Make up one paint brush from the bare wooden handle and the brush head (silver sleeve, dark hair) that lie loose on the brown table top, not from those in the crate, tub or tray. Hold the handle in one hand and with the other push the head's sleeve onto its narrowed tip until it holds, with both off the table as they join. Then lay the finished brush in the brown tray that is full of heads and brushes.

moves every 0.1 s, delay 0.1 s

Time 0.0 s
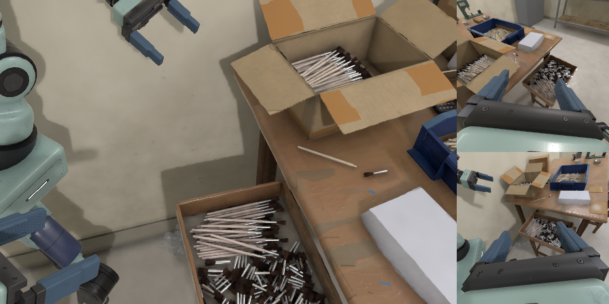C547 R452619324559541570577499436094e360558314 L476626439574546451438521425094e396549426

hold
L504507501500501502500
L509517501501503506500
L517531503501505511500
L524544504501507516500
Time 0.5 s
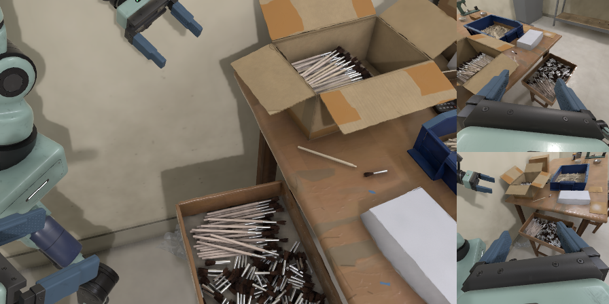C547 R452619324559541570577499436094e360558314 L479631440570551450434518427094e400550430

L529554504502507520500
L530560504503507522500
L528562502504504523500
L523563499506501523500
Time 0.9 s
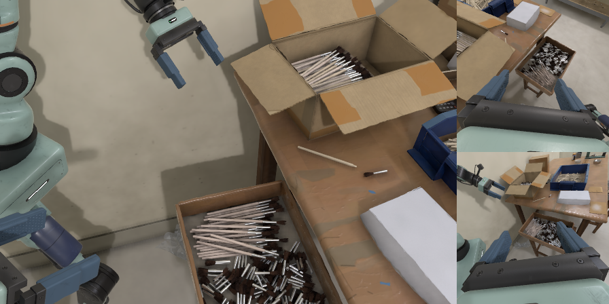C547 R452619324559541570577499436094e360558314 L488650441551567446426502433094e416556444

L518563495508497522500
L514561493510494520500
L513558488510490518500
L514554482511486515500
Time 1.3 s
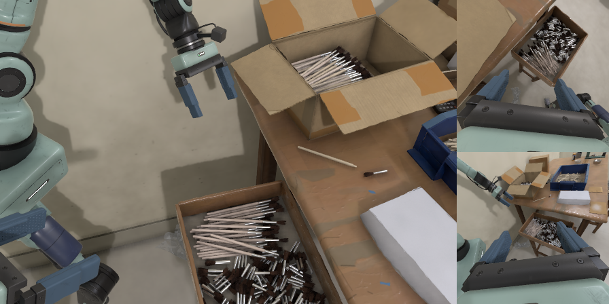C547 R452619324559541570577499436094e360558314 L494671439535583456431491428094e429564452

L516547474510482510500
L519538468509479505500
L521527464508478499500
L524518462506478495500
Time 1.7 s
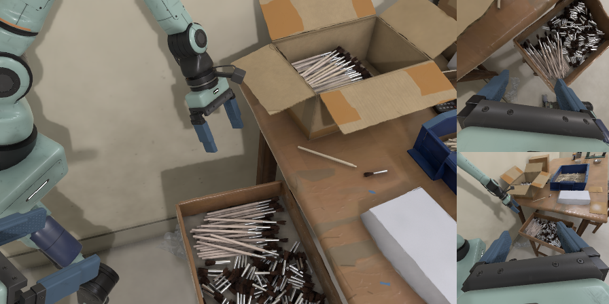C547 R452619324559541570577499436094e360558314 L499685430534589470447492416094e437569452

L523508463505479491500e517519509
L523498465503481487500e515520513
L525488466501483483500e514519510
L525481468499485480500
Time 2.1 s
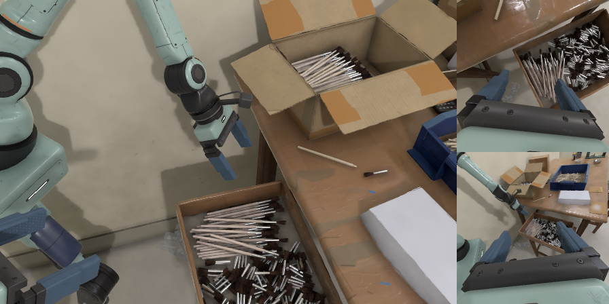C547 R452618324559541570577499436094e360558314 L508687416552585486470503405094e445577454

L525478469499486478500
L523476470498487478500
L523477472499487479500
L524479476499486479500
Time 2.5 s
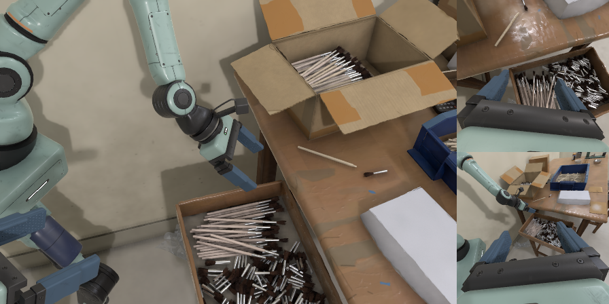C547 R452619324559541570577499436094e360558314 L516679406572569495487506401094e451583453

L526483483499485480500
L528487492499484482500
L530495507498482485500
L533505524498480489500
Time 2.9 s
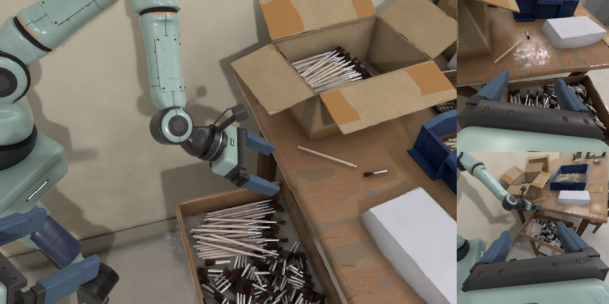C547 R452619324559541570577499436094e360558314 L526674402585552509507505400094e459592448

L534514538497480494500
L533520547497481497500
L527520544497484499500
L520516536498487500500
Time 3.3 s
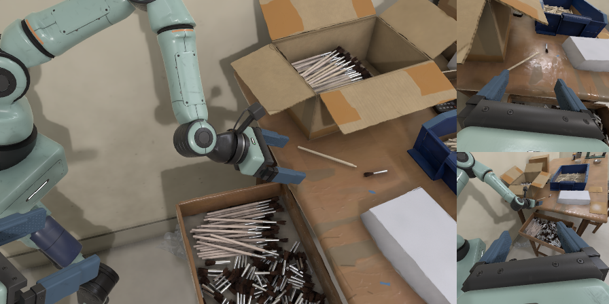C547 R452619324559541570577499436094e360558314 L537680416584548526529501404094e463601449

L512510523
L506505511499496501500
L502502504
hold
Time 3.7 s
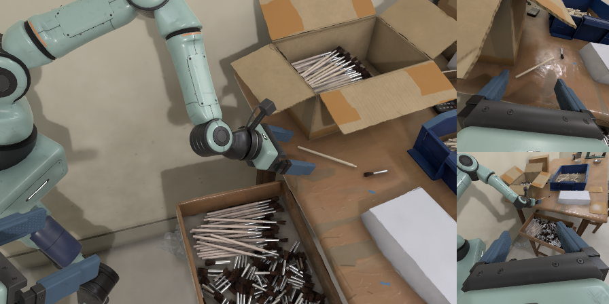C547 R452619324559541570577499436094e360558314 L540683422581549531536500407094e464603450

hold
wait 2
L509504503500500499500
L518507506
L521511508
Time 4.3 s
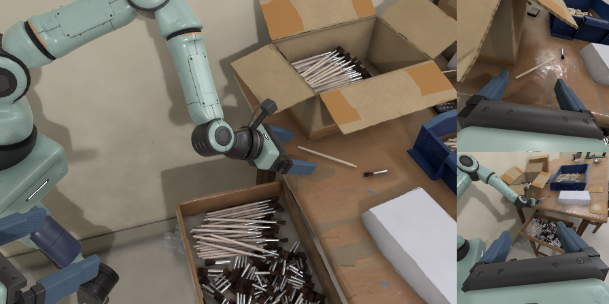C547 R452619324559541570577499436094e360558314 L541683422582548532536500407094e464604450

L518511506
L511508504
hold
hold
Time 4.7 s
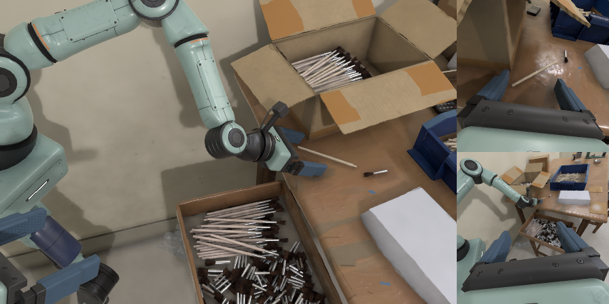C547 R452619324559541570577499436094e360558314 L547687424582548532536500407094e465608450

L500500500
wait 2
L501500499500501500460
L501500497500503500460
L503500493500508500460
L504500488500512500500
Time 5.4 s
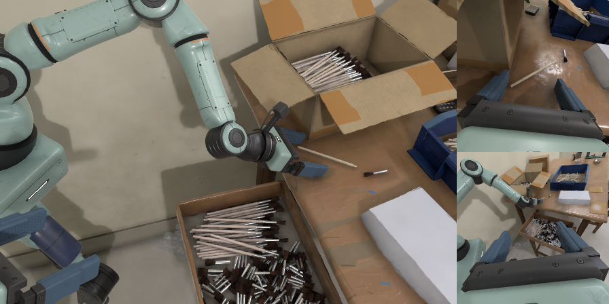C547 R452619324559541570577499436094e360558314 L547687423583548529533500406094e465608450

L506500485500516500500
L506500482500518500465
L505500484500516500500
L504500487500513500500
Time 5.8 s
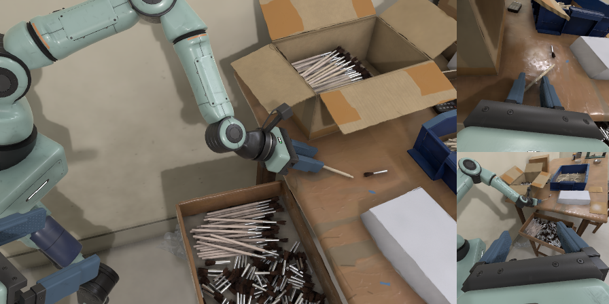C547 R452619324559541570577499436094e360558314 L549687418587548512514500401032e464607453

L503500492500508500500
hold
hold
L500500500
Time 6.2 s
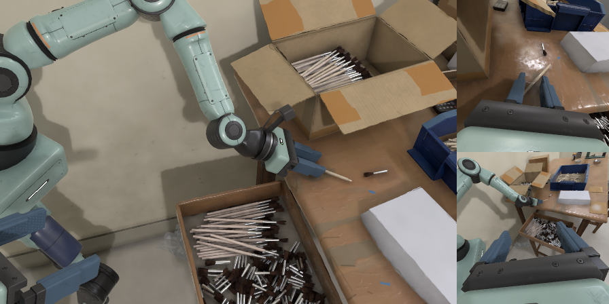C547 R452619324559541570577499436094e360558314 L550687416587548506507500400032e464607454

hold
hold
L499500500500504500500
L498500501500507500500
L497500502500511500500
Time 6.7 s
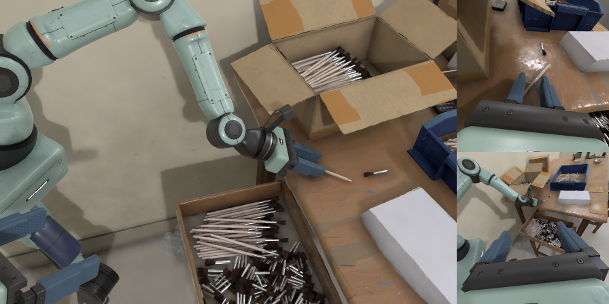C547 R452619324559541570577499436094e360558314 L550687416587548505505500400032e463607454

L496500502500513500500
L496501501500513500500
L496503501500510500500
hold
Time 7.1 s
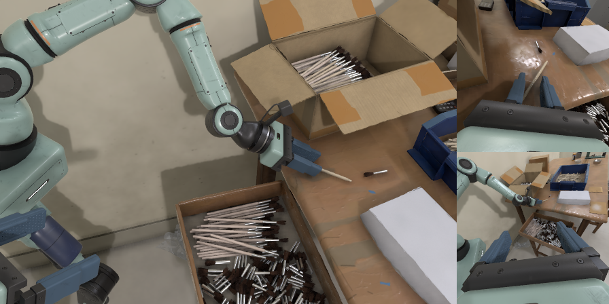C547 R452619324559541570577499436094e360558314 L549687416587548491490500401032e461606460

hold
hold
hold
hold
L499503501500500501468
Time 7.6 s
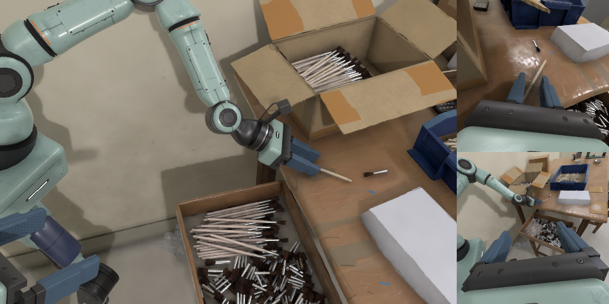C547 R452619324559541570577499436094e360558314 L549687416587548489488500401032e460606461

hold
hold
hold
hold
hold
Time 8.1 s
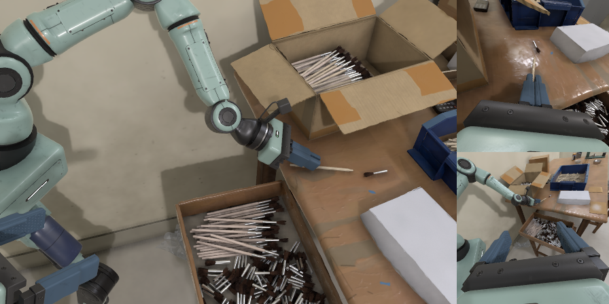C547 R452619324559541570577499436094e360558314 L548686416587547489487500401005e460606461

L500505500500500501510
hold
hold
hold
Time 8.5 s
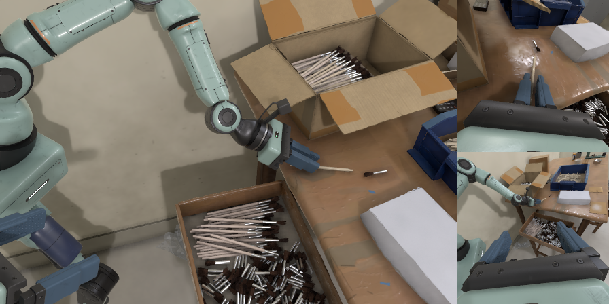C547 R452618324559541570577499436094e360558314 L548687416587548489487500401015e460606461

hold
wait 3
L501503500500499500485
hold
hold
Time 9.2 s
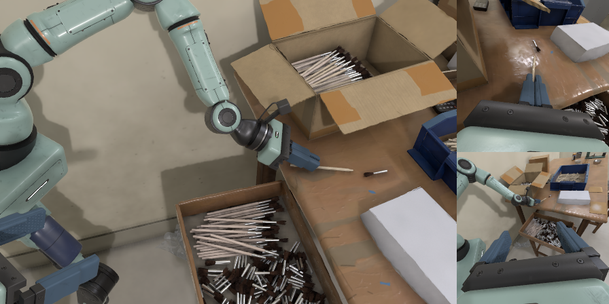C547 R452618324559541570577499436094e360558314 L548687416587548489487500401005e460606461

L501503500500500501500
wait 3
R504503501502502502460 L496500494
R509507503505505505460 L492498487
R514512505509508508460 L486493476
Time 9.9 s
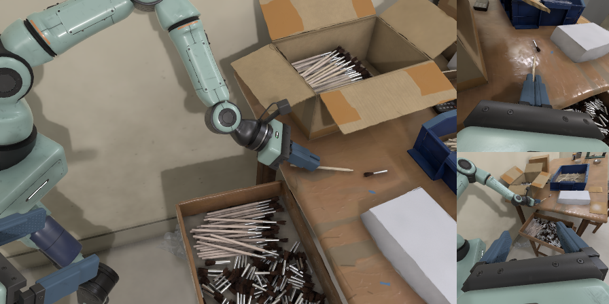C547 R452619324559541570576501435064e360558314 L548687416587548489488500401005e460606460

R518516506512510510476 L483487468499500501500
R521519506513512512500 L485479463496501503500
R522520507514513513500 L489473460492502506500
R522520507514514513500 L493469460489503509500
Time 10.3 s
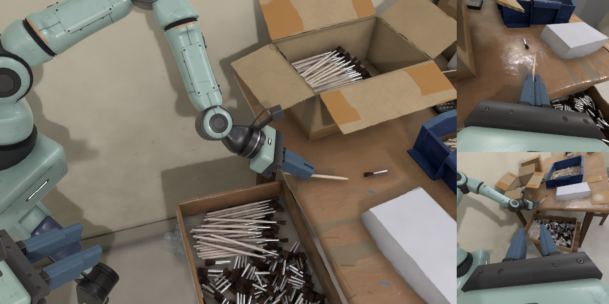C547 R459624326562539568567519428030e367560313 L543682405586549487487497401005e460600456

R522520508515514513500 L495467461487504511500
R522520507515513512500 L494470463487504511500
R523520507514513512500 L491474464486504512500
R523520507514513513500 L486481466487504512500
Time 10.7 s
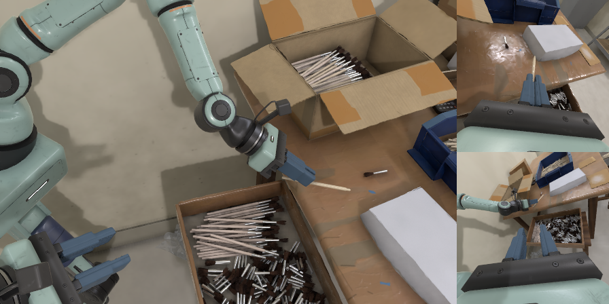C547 R466631328567537564550541424030e375562313 L540672392579557476484481403005e457591451

R523520507514514513500 L481486468487504512500
R522520507515514513500 L477491470487504512500
R522520506515513513500 L474494470487504513500
R522520506514513513500 L472496471487504513500
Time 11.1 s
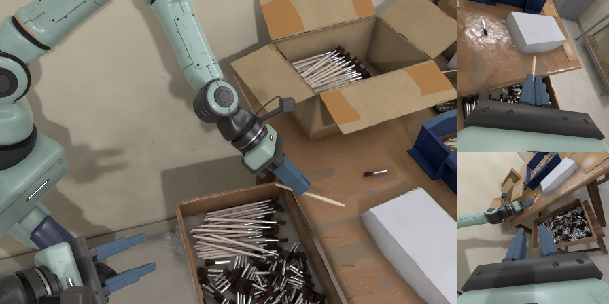C547 R474638331571537560531560426030e382565314 L534667381569563464484464408005e455586449

R522520507514513512500 L472497471487503513500
R522520507514514512500 L471497471487503512500
R522521507514514513500 L471496470486504512500
R522520507514513513500 L471495469486504511500
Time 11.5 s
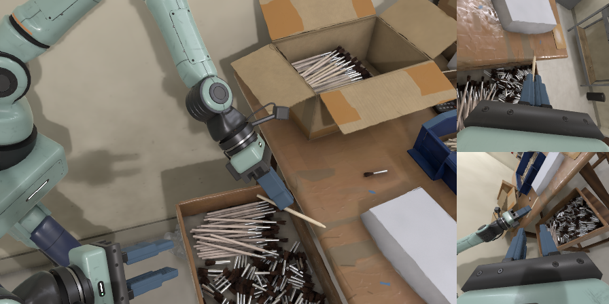C547 R482645333575538555510575435030e390568315 L524666371557566451487448415005e454585449

R522520507515513513500 L471494468486504511500
R522520507515513512500 L471497467485504511500
R522521507514513513500 L470499466485504510500
R522521507514513513500 L472502469486503509500
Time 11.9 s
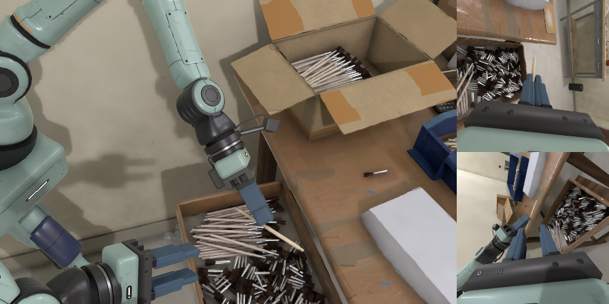C547 R488651335576540551491584447030e395571316 L516664361548564439490435424005e455586451

R522521507514513513500e521513510 L475503473488503507500
R522521507514514512500 L481503479490502505500
R521521507514514512500 L486502484493502504500
R520520506514513512500 L492501491496501502500
